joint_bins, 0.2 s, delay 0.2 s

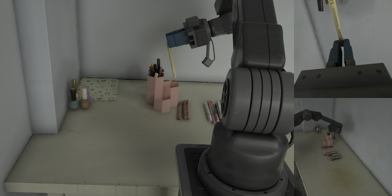R joints 8 59 58 69 91 57, 550 74 223, -4 95 -31, -100 -7 -7, 9. Camera -385 164 492, 89 -2 -45, 0 -100 4

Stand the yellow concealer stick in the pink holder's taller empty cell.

129 129 128 131 128 130 22
